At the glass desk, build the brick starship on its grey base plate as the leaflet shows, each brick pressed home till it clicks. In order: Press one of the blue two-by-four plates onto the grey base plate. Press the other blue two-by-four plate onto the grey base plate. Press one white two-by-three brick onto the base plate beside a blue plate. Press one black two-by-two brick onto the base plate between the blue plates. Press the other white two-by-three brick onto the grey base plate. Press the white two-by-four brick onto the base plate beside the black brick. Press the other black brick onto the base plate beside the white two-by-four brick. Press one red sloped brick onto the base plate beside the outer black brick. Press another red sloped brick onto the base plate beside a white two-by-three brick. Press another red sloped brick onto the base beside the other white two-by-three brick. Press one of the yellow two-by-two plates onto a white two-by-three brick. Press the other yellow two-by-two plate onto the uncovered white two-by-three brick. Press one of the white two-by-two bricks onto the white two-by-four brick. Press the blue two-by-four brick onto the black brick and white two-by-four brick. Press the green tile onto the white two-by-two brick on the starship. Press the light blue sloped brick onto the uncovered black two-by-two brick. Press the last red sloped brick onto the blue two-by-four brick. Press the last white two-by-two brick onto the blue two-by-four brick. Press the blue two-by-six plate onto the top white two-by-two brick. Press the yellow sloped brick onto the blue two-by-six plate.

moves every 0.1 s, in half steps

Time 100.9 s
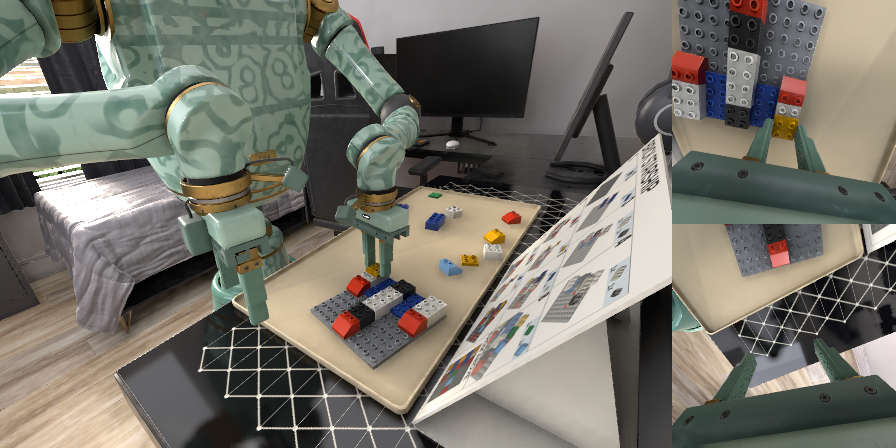C524 R467560332499600500560500420080e396502321 L512583381499600500441499581030e536523449

L500500502
hold
L498494500
L500492500
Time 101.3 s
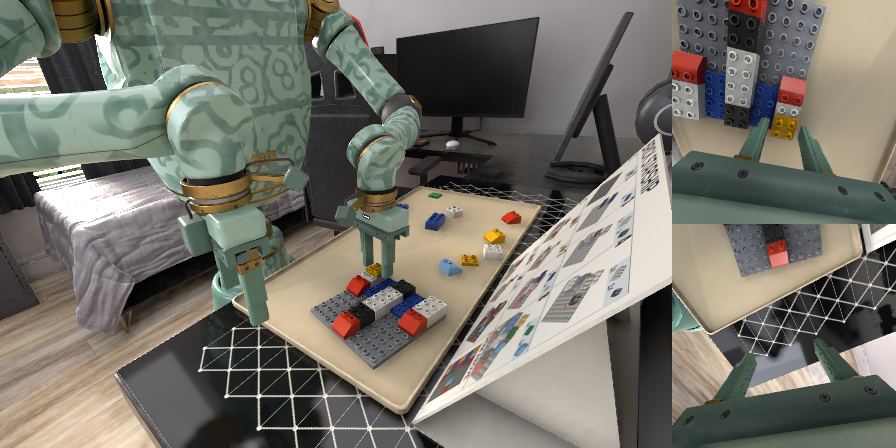C524 R467560332499600500560500420080e396502321 L512583381499600500441499581041e536523449

L508484501500504500500
L516476505500508500500
L535474510500518500500
L557478516500530500506
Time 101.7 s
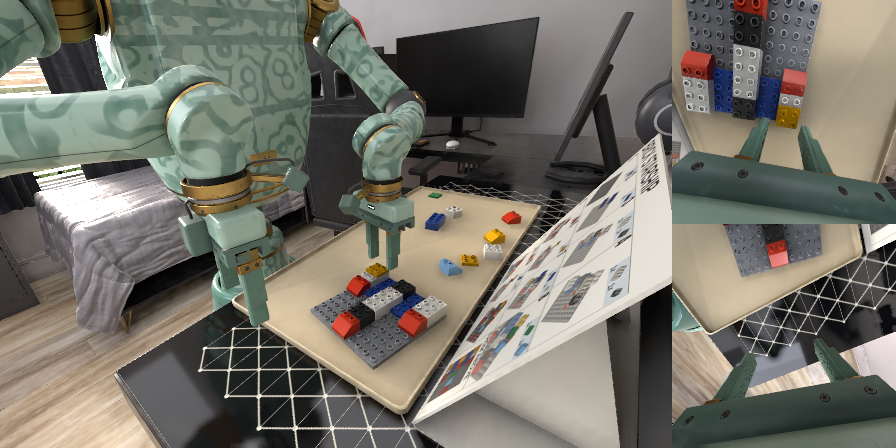C524 R467560332499600500560500420080e396502321 L516579382499600500447499585041e540521451

L582484523500544500500
L596492528500552500500
L602498530500554500500
L604502527500556500500
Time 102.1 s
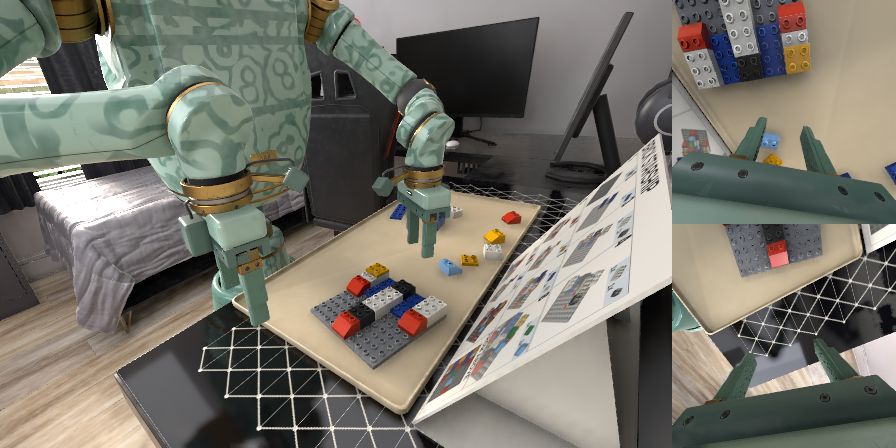C524 R467560332499600500560500420080e396502321 L536577388499600500480500598047e547515459

L602506528500556500500e518486531
L594508528500552500500
L576508523500542498500
L555506515500530498500
